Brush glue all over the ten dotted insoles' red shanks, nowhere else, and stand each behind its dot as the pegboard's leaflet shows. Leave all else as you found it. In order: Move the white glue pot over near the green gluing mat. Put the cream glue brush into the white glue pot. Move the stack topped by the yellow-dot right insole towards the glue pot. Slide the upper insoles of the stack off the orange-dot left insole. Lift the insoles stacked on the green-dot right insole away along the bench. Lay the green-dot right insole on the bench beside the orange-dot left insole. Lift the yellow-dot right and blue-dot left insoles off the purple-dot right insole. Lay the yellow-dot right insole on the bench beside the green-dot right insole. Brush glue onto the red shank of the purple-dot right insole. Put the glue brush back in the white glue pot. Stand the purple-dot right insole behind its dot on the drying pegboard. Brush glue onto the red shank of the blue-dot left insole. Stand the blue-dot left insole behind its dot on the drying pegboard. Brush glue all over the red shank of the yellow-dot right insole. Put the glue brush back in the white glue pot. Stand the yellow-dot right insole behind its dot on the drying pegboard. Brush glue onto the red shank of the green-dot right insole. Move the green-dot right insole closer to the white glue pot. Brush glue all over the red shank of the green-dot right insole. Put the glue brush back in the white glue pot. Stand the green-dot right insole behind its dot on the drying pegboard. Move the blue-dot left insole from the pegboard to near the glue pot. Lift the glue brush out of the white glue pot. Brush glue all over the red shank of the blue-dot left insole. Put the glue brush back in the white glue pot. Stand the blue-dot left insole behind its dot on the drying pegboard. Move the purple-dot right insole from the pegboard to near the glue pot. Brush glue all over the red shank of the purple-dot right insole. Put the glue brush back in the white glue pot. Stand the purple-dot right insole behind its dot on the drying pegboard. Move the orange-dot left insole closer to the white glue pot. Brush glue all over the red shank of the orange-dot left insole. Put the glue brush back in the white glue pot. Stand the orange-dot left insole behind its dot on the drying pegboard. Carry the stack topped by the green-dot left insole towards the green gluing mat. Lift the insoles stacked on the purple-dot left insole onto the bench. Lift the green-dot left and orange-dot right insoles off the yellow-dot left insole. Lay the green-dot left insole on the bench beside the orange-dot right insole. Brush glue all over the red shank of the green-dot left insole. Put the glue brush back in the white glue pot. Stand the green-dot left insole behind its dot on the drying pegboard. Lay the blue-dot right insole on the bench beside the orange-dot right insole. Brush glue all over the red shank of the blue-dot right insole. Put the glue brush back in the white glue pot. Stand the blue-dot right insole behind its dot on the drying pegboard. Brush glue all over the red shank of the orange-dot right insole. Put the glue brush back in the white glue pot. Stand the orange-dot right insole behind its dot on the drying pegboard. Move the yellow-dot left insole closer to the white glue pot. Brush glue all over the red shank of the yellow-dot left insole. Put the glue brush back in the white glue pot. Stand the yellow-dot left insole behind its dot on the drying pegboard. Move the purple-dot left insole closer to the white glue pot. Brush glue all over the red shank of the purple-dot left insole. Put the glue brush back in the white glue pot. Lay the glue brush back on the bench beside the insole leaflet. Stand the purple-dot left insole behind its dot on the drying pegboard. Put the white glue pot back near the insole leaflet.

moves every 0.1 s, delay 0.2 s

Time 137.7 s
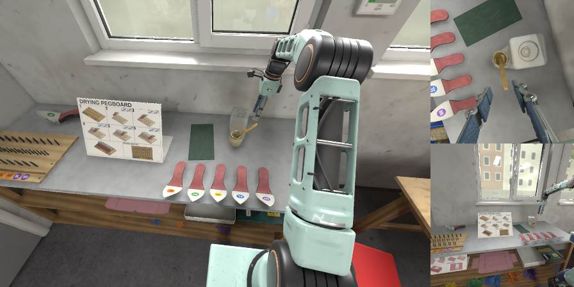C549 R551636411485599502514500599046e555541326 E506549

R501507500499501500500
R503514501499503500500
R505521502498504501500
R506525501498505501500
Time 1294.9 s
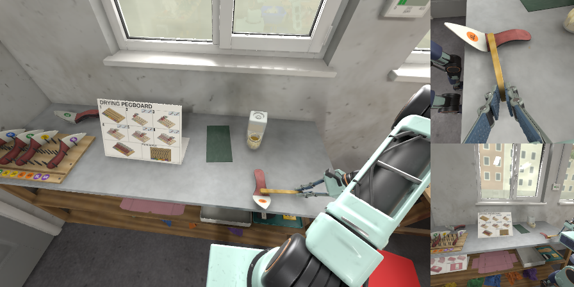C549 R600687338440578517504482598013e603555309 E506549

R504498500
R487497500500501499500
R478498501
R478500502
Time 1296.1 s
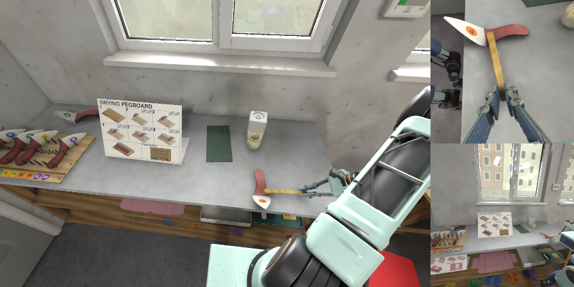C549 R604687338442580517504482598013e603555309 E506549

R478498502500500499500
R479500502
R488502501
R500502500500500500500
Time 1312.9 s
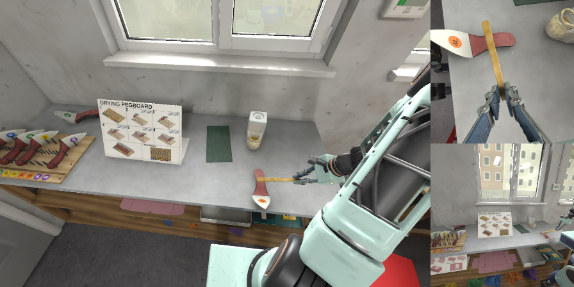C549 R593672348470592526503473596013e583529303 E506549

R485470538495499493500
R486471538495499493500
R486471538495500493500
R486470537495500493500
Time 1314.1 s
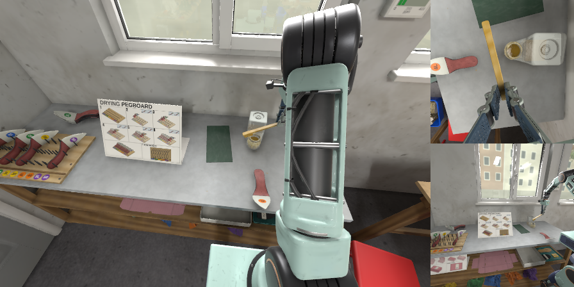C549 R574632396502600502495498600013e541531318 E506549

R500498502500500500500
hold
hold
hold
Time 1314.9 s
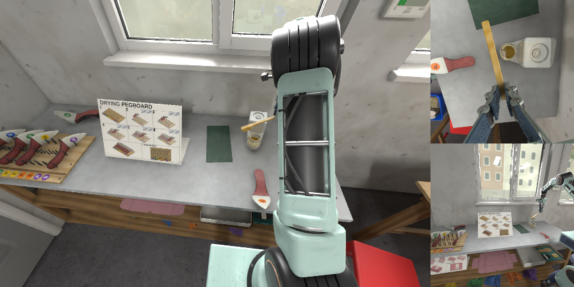C549 R572629401505600500495500600013e540534321 E506549

R497498508500500484500
R497497509501500482500e467510502
R496496509501500482500e465513502
R496496508501500482500e468514502
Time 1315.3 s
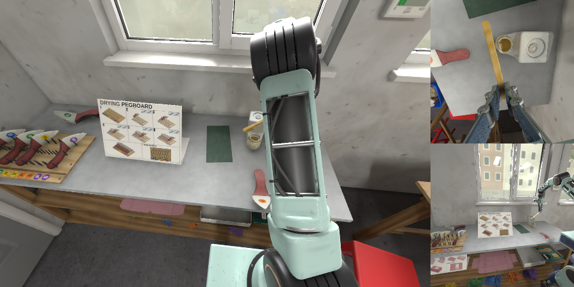C549 R571628404524597501495500600013e531536322 E506549

R497496509501500482500
R497497509501500482500
R496497508501500482500
R496496508501499482500
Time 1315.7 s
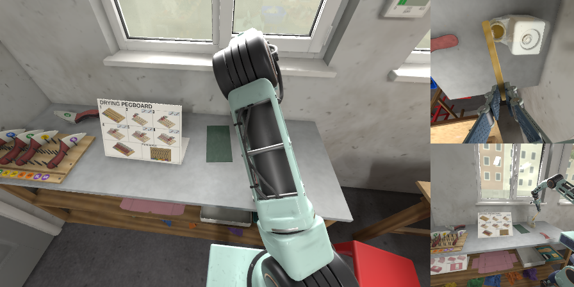C549 R570626408549587503495499600013e517542323 E506549

R496498508501499483500
R496507506500500488500
R496516503500500493500
R498522501
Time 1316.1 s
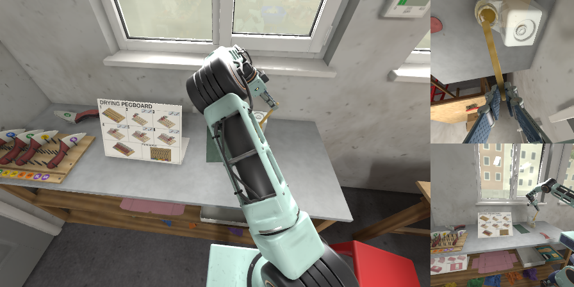C549 R568625411570571505494499600013e505551324 E506549

R499523500500500501500
R500523500500500504500
R502523500500500506500
R504521500500500507500
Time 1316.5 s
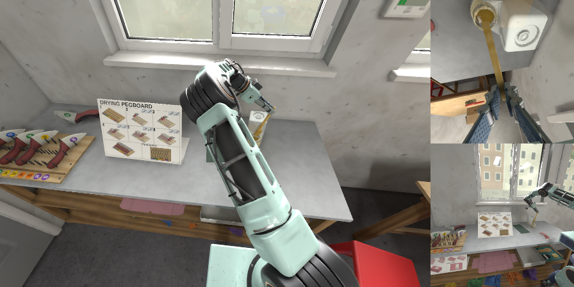C549 R567633412574567505494499600013e502558326 E506549

R505519501500500507500
R507516500500500507500
R507513500499499508500
R508509500499499508500
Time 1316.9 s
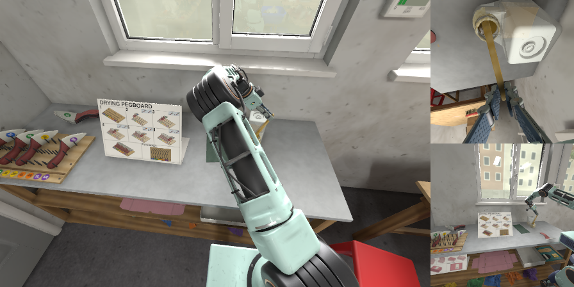C549 R568642412568573505494499600013e506559328 E506549

R509508501500500508500
R510509501500500507500
R509509501500500507500
R508507500500500506500
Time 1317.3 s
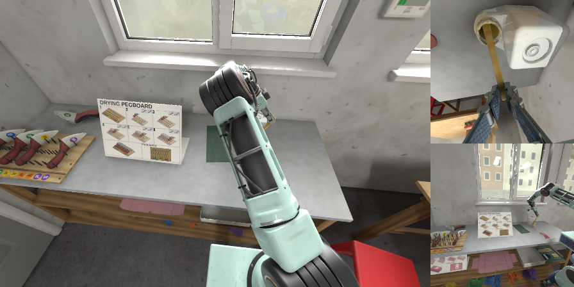C549 R572647412559581504494500600013e512557330 E506549

R506505500500500506500
hold
R501501500500500501519
hold
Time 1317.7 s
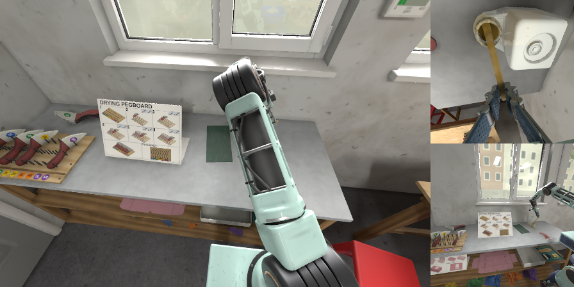C549 R575651413551586504494499600013e519556332 E506549

R500500500
hold
hold
hold
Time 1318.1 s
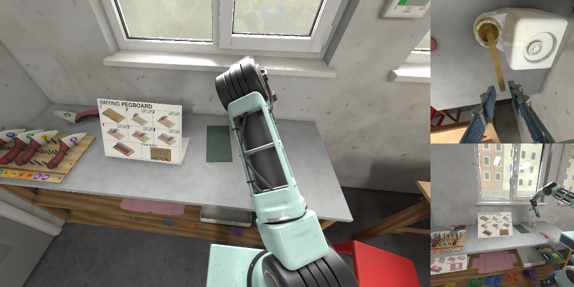C549 R576651413550587504494499600032e519555332 E506549

hold
hold
R500499500
R496493500
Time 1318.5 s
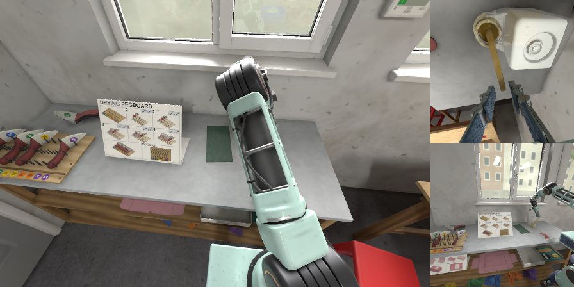C549 R576651413550586504494499600032e519555332 E506549

R493487499500500501514
R493484499499500507500
R498487499499500515500
R507494500499500523500
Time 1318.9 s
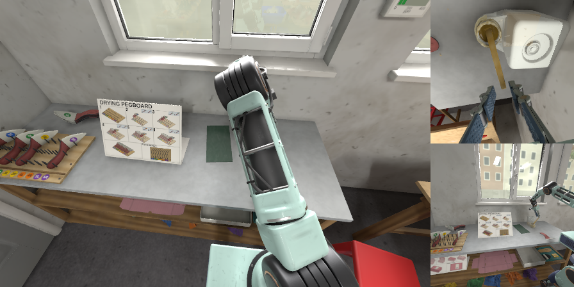C549 R574648413550587504494499600034e519554331 E506549

R512501500498500529500
R515504500498500531500
R514504500499500530500
R510502500500500523500
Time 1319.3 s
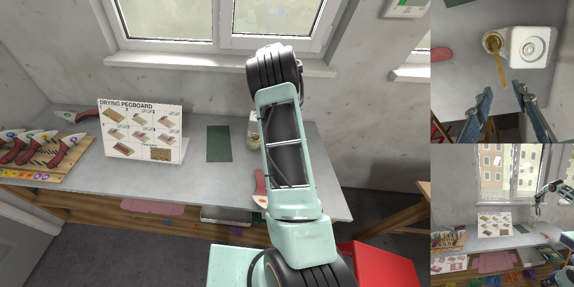C549 R575645413521598501494500600046e537548332 E506549

R507501500500500515500
R503501500500500508500
hold
hold
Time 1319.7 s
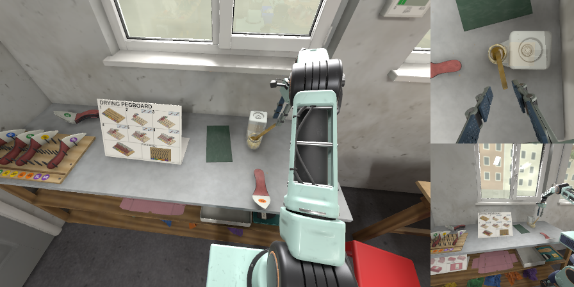C549 R579646413487599499494500600046e558554334 E506549

hold
hold
hold
hold
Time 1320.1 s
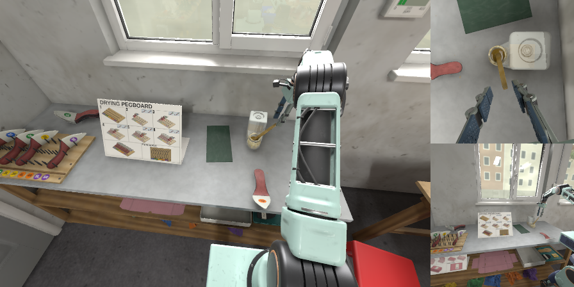C549 R580646413484599499494500600046e559555334 E506549

hold
hold
hold
hold
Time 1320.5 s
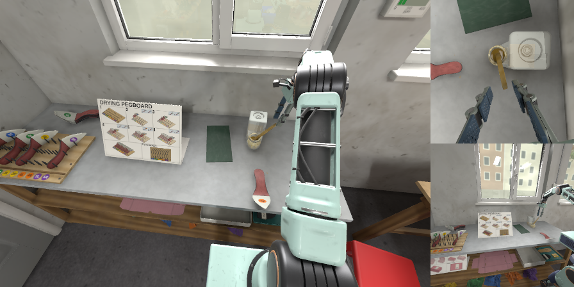C549 R580646413484599499494500600046e559555334 E506549

hold
R499504503498499500490
R498509506497497500500
R497514505
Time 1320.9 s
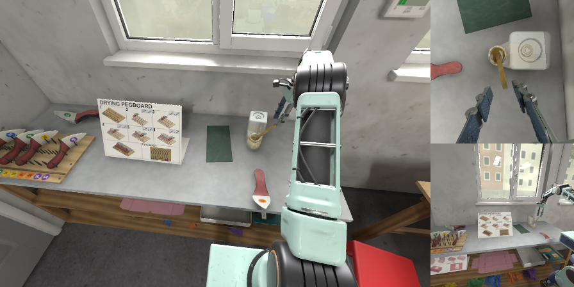C549 R580646413484599499494500600046e559555334 E506549

R497516502
R497516500
R497517499
R498515500
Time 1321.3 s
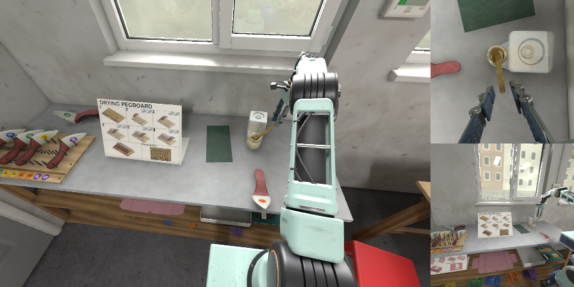C549 R579651415484599496492502600036e560562337 E506549

R498511500
R499506500
hold
R500500500
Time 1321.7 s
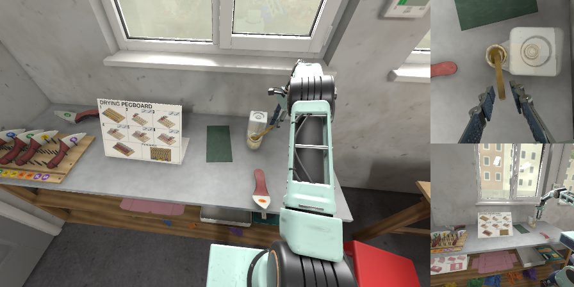C549 R578657414484599496492502600036e559564337 E506549

R500500500500500500474
hold
hold
hold
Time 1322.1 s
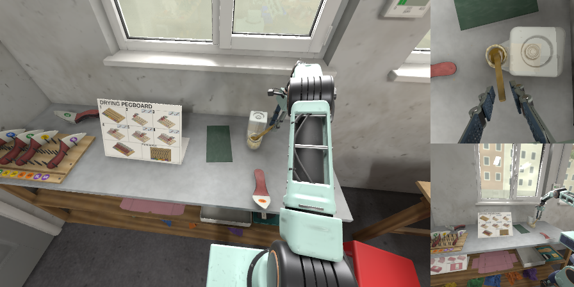C549 R578658414484599496492502600034e559564337 E506549

hold
hold
R500500500500500500497
R500500500500500500497
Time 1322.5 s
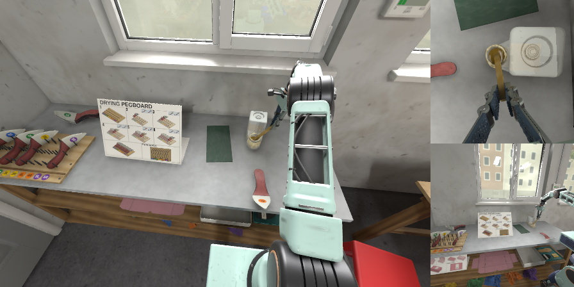C549 R578658414484599496492502600013e559564337 E506549

R500500500500500500505
hold
hold
hold
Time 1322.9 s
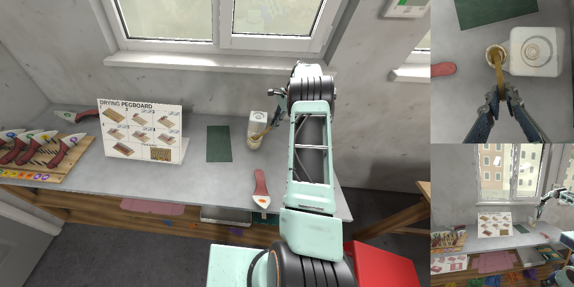C549 R578658414484599496492502600013e559564337 E506549

hold
R496496499500499496500
R493491499501499492500
R490486499502499490500
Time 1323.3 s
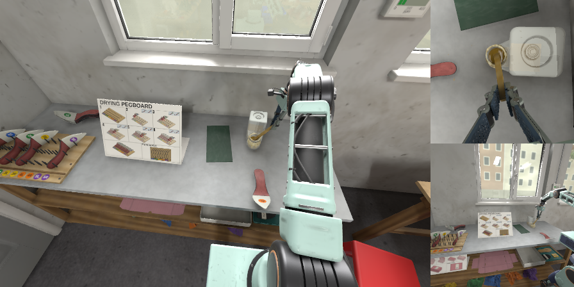C549 R578658414484599496492502600013e559564337 E506549

R489485499502499489500
R489485499502498489500
R489486499501498489500
R491483499501499489500
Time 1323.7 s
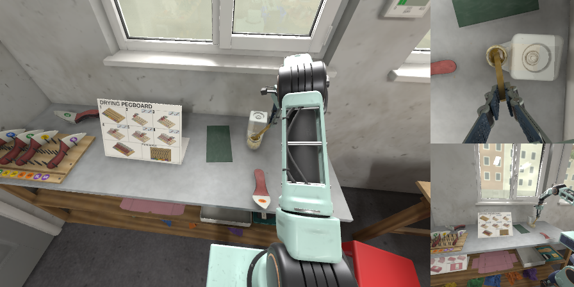C549 R574653414498600499490501600013e549555335 E506549

R492480499501500490500
R494476499501500491500
R496476499501500492500
R497481500500500494500
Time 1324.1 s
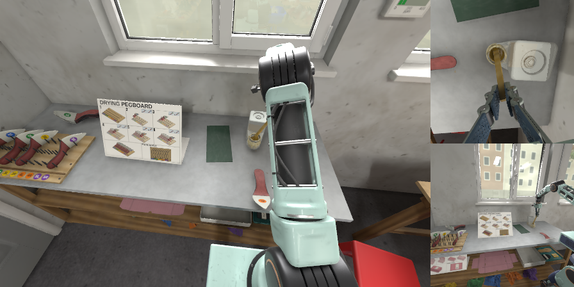C549 R570645413514599502488500599013e538548331 E506549

R497489500500500496500
R499494500
R499496500500500499500
R499498500
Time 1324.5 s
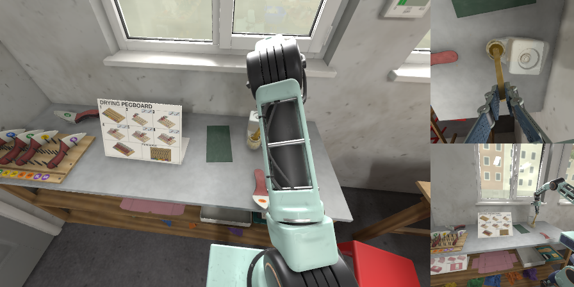C549 R568637413524597503488500599013e532545329 E506549

R499499500
R499498500500500499500
R499498500
R499498500
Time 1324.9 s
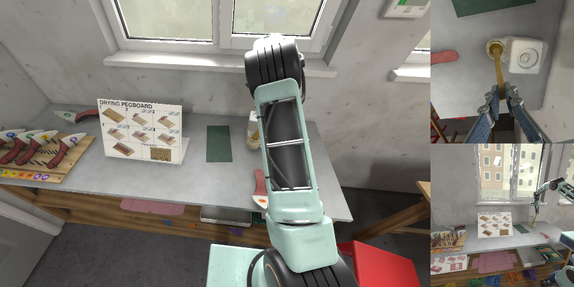C549 R568636413525597503488500599013e532544328 E506549

R499498499
R499497499500500499500
R499498500
R499498500
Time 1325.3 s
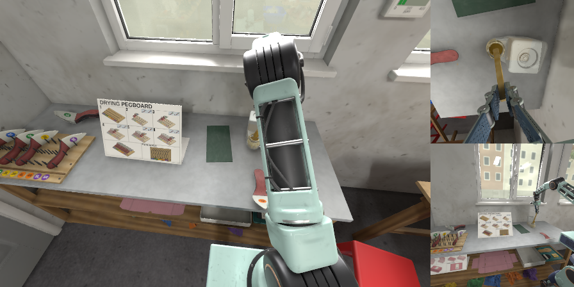C549 R567635413525597503488500599013e531544328 E506549

R499498500
R499498500500500499500
R498498500
R498498500
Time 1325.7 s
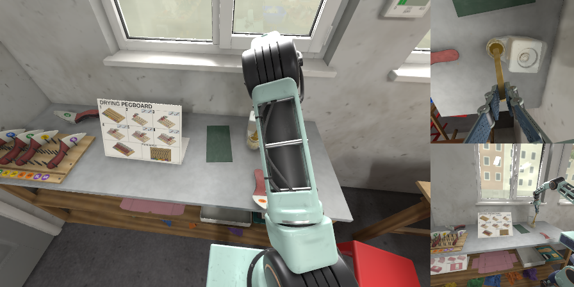C549 R567634413526596503488500599013e530543327 E506549

R499497500
R500497500500500499500
R500498500
R499498500
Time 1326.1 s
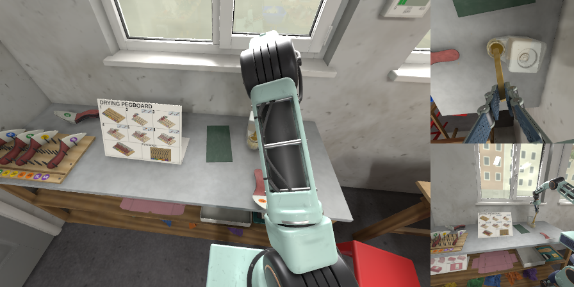C549 R566633413527596503488500599013e530543327 E506549

R499498500500500499500
R499497500
R499498500
R499498500
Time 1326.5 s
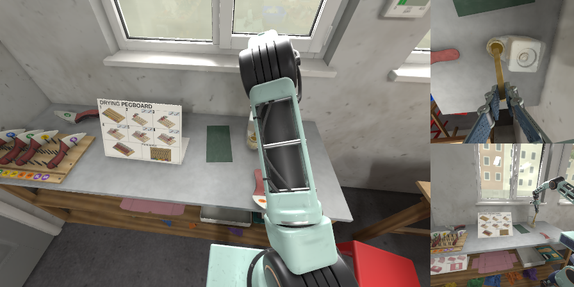C549 R566632413529596503488500599013e529543327 E506549

R499498500500500499500
R499497500
R499498500
R499498500
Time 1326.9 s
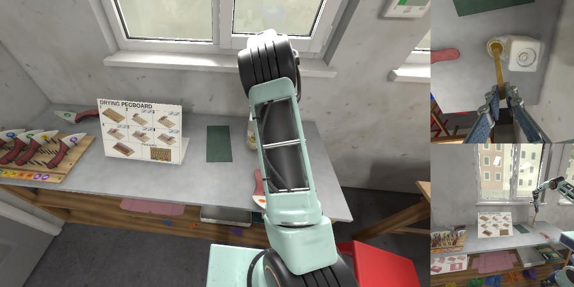C549 R566631413530595503488500599013e528543327 E506549

R498498499500500499500
R498498499
R499497500
R500495500
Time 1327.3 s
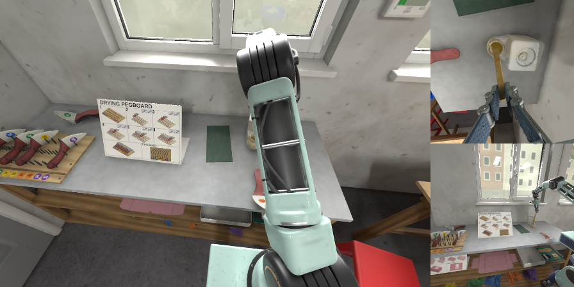C549 R565630413530595503488501599013e528542326 E506549

R501494498
R504496490501501506500
R509501480501501512500
R514507473501501516500
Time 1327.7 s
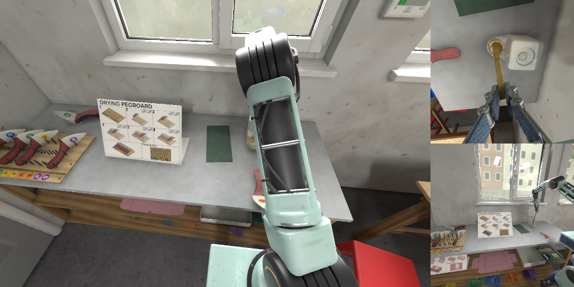C549 R565628412531595503488501599013e528542326 E506549

R514514471501502519500
R514518470500502519500
R514520470500502519500
R514521470500502519500
